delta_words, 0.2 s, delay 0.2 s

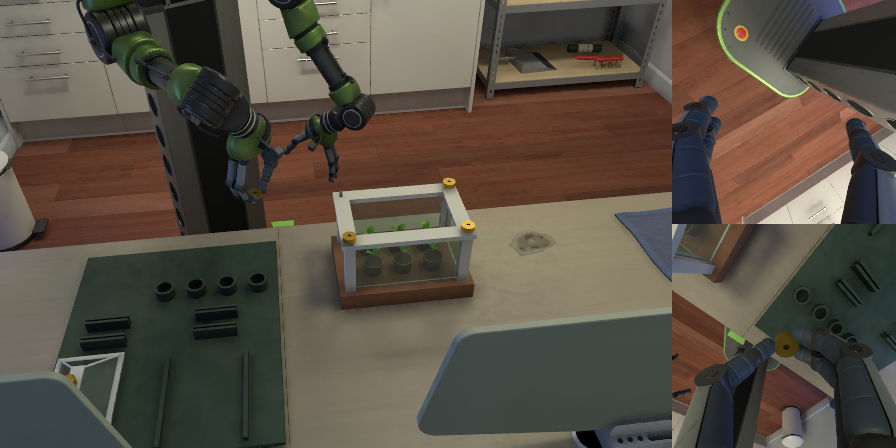R -171 677 940, -1 100 -1, -61 -1 -79, 16, tips 0 -17 145, 12 16 146, -12 16 146. L -98 936 1428, -31 94 14, -86 -34 38, 126, tips 0 75 145, 12 -74 147, -12 -74 147. Base. Camera 1640, -2 63 78, 100 3 0

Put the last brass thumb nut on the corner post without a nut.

R right 95 up 21 away 31 tipaway 1 ccw 19 close 15t500507497i500494498m500494498 B500500500
